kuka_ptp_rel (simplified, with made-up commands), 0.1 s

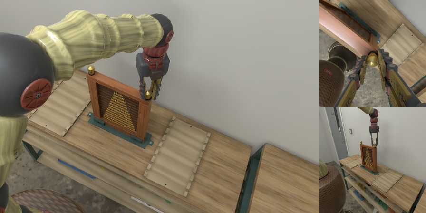R joints 9 6 25 88 0 61 128, 581 -89 369, 0 0 -100, 67 -74 0, 24. Torso joints 249. Base. Camera 72 -278 1103, 54 15 -83, 42 -90 12

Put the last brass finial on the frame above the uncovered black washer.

PTP_REL {A1 0.00, A2 0.02, A3 -0.01, A4 -0.01, A5 0.01, A6 0.03, A7 9.39}
GRIP(38.9)
